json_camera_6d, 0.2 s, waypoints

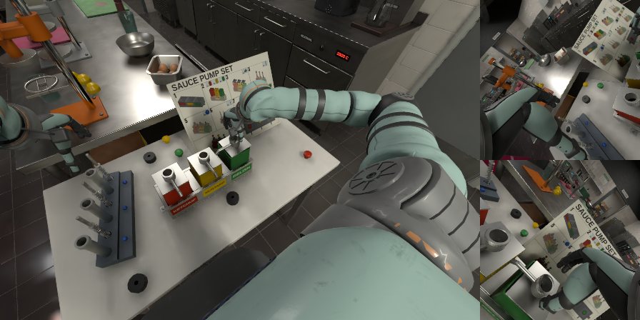R -19 -90 630, 2 57 82, -59 -66 47, 57, tips 12 4 105, 18 74 106, 3 74 106. L -331 -20 407, -3 60 80, 27 77 -57, 81, tips 13 10 103, 18 -89 104, 3 -90 105. Base. Head -36 51. Camera 657, 3 -60 -80
{"right": {"position": [-0.019, -0.090, 0.630], "rotation": [-0.809, 0.494, -0.319, -0.587, -0.657, 0.473], "gripper": 0.057, "thumb": [0.012, 0.004, 0.105], "index": [0.018, 0.074, 0.106], "middle": [0.003, 0.074, 0.106]}, "left": {"position": [-0.331, -0.020, 0.407], "rotation": [0.961, -0.204, 0.186, 0.275, 0.773, -0.572], "gripper": 0.081, "thumb": [0.013, 0.010, 0.103], "index": [0.018, -0.089, 0.104], "middle": [0.003, -0.090, 0.105]}, "base": [0.000, 0.000, 0.000], "head": [-0.627, 0.890]}

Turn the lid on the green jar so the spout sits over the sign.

{"right": {"position": [-0.019, -0.088, 0.633], "rotation": [-0.807, 0.496, -0.321, -0.590, -0.653, 0.474], "gripper": 0.054, "thumb": [0.012, 0.007, 0.105], "index": [0.018, 0.072, 0.106], "middle": [0.003, 0.071, 0.106]}, "left": {"position": [-0.331, -0.020, 0.407], "rotation": [0.958, -0.214, 0.192, 0.286, 0.772, -0.567], "gripper": 0.081, "thumb": [0.013, 0.010, 0.103], "index": [0.018, -0.089, 0.104], "middle": [0.003, -0.090, 0.105]}, "base": [0.000, 0.000, 0.000], "head": [-0.627, 0.890]}
